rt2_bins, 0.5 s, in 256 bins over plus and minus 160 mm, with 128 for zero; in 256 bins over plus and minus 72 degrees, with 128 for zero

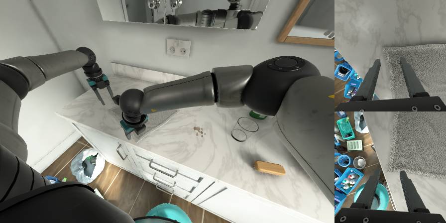R 278 255 75, 13 31 -94, 91 -41 0, 45. L 401 509 79, 1 -1 -100, 91 -41 1, 45. Camera 85 30 470, 65 27 -71, 38 -93 0

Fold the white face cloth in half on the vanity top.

0 136 135 90 128 128 130 154 126 137 87 128 128 130 154
